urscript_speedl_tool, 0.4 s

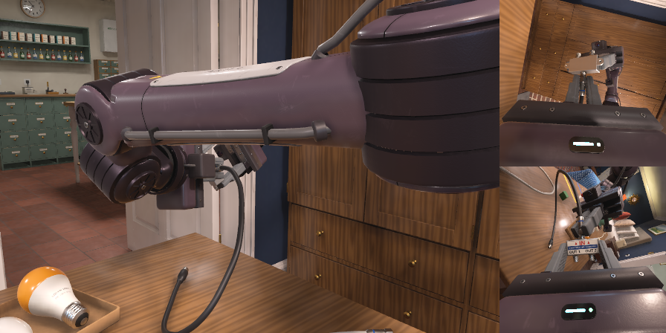R -61 133 658, -43 28 -85, -50 -86 -3, 54. L -53 128 620, 41 20 89, -4 -97 23, 11. Base. Camera 294, 0 20 98, 100 -1 0

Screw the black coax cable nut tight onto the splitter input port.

speedl(in_tool([0.000, 0.000, 0.000, 0.00, 0.00, 0.00]), a=5) # right
rq_move(162) # right
speedl(in_tool([0.001, 0.002, 0.000, 0.99, 0.01, 0.77]), a=5) # left
rq_move(237) # left
set_base([0.000, 0.000, 0.000])
